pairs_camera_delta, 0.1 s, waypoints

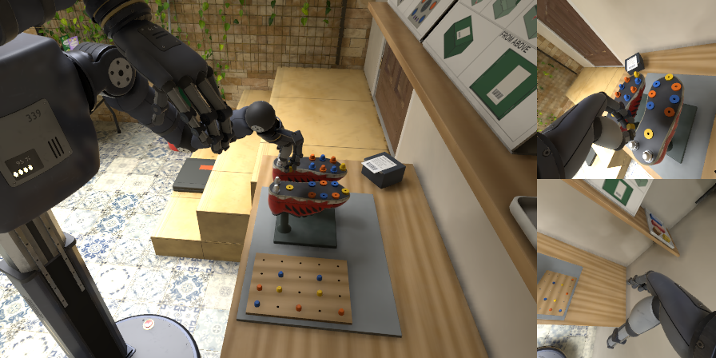R -106 -72 469, 0 79 61, 89 28 -35, 96, tips 15 -12 123, 21 106 124, 4 106 125, -13 107 122, -28 104 102. L 62 -36 991, 0 79 61, -67 45 -59, 8, tips 15 -34 124, 24 -57 125, 6 -56 125, -10 -43 57, -22 -41 53. Base. Camera 843, 0 -79 -61

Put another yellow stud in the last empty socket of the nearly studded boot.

R: position x=+0 y=+0 z=+0 | L: position x=+10 y=-46 z=+55 rotation rx=+0.0 ry=-6.8 rz=-5.1 grip=-8 thumb thumb_x=+1 thumb_y=-7 thumb_z=-2 index index_x=-1 index_y=+3 index_z=-1 middle middle_x=+0 middle_y=+4 middle_z=-2 ring ring_x=+0 ring_y=+0 ring_z=+0 little little_x=+1 little_y=+1 little_z=+1 | base forward=+0 left=+0 turn_left=+0.0
